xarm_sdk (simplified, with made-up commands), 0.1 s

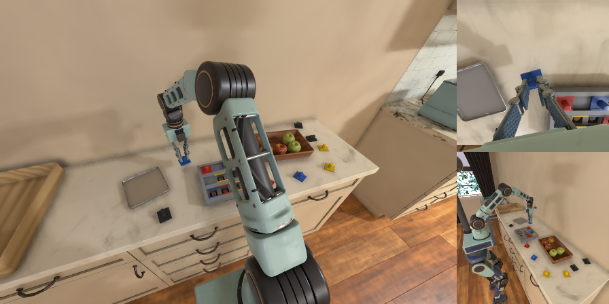R 607 140 79, 1 1 -100, 26 -97 0, 18. Base. Camera 0 111 637, 70 -22 -68, -30 -95 0
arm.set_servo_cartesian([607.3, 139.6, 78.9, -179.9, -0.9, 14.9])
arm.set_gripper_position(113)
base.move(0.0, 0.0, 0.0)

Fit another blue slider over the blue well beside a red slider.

arm.set_servo_cartesian([564.6, 111.6, 105.6, -178.3, -1.7, 10.3])
arm.set_gripper_position(59)
base.move(-0.1, -0.2, 0.0)
